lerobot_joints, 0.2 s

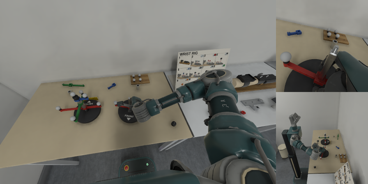R joints 79 37 -116 127 16 -76 136, 445 -6 66, 13 35 -93, 95 -30 2, 42, tips 15 18 124, 23 75 126, 6 75 125, -10 40 66, -22 39 59. Torso joints 797. Base. Head -8 52. Camera 128 -14 632, 61 -8 -79, -14 -99 0
{"j1.pos": 78.6, "j2.pos": 36.5, "j3.pos": -115.7, "j4.pos": 127.5, "j5.pos": 16.3, "j6.pos": -76.2, "j7.pos": 135.7, "grip.pos": 44, "thumb_x.pos": 15.3, "thumb_y.pos": 18.0, "thumb_z.pos": 124.4, "index_x.pos": 23.4, "index_y.pos": 75.5, "index_z.pos": 125.6, "middle_x.pos": 6.3, "middle_y.pos": 75.4, "middle_z.pos": 125.1, "ring_x.pos": -10.1, "ring_y.pos": 40.5, "ring_z.pos": 65.7, "little_x.pos": -21.7, "little_y.pos": 39.5, "little_z.pos": 59.0, "t1.pos": 797.3, "forward.pos": 0.0, "left.pos": 0.0, "turn_left.pos": 0.0, "pan.pos": -8.0, "tilt.pos": 52.0}

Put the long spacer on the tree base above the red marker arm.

{"j1.pos": 82.3, "j2.pos": 37.5, "j3.pos": -113.5, "j4.pos": 130.7, "j5.pos": 21.3, "j6.pos": -77.9, "j7.pos": 134.2, "grip.pos": 44, "thumb_x.pos": 15.4, "thumb_y.pos": 18.0, "thumb_z.pos": 124.4, "index_x.pos": 23.3, "index_y.pos": 75.6, "index_z.pos": 125.6, "middle_x.pos": 6.3, "middle_y.pos": 75.6, "middle_z.pos": 125.1, "ring_x.pos": -10.1, "ring_y.pos": 40.5, "ring_z.pos": 66.1, "little_x.pos": -21.8, "little_y.pos": 39.6, "little_z.pos": 58.7, "t1.pos": 797.3, "forward.pos": -0.1, "left.pos": 0.0, "turn_left.pos": 0.0, "pan.pos": -7.9, "tilt.pos": 52.0}
